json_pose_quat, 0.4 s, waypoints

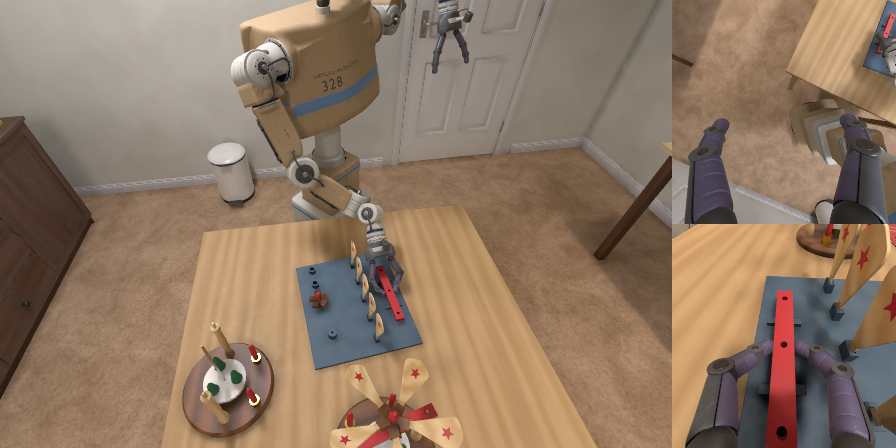R 506 -281 26, 68 -47 -57, -57 -82 0, 21, tips 0 -20 146, 0 18 147. L 290 303 459, 33 -11 -94, -23 -97 3, 126, tips 0 75 146, 0 -74 147. Base. Camera 811 -807 920, -49 50 -71, 74 67 -3
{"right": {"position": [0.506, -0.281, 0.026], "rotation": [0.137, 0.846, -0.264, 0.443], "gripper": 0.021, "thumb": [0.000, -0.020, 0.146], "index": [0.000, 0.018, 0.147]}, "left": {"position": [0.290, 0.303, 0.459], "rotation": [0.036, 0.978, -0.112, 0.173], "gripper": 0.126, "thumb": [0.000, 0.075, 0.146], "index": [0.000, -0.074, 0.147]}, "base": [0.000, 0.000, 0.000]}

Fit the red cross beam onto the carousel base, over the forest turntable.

{"right": {"position": [0.506, -0.282, 0.026], "gripper": 0.003, "thumb": [0.000, 0.001, 0.136], "index": [0.000, -0.013, 0.131]}, "left": {"rotation": [0.036, 0.978, -0.112, 0.174]}}
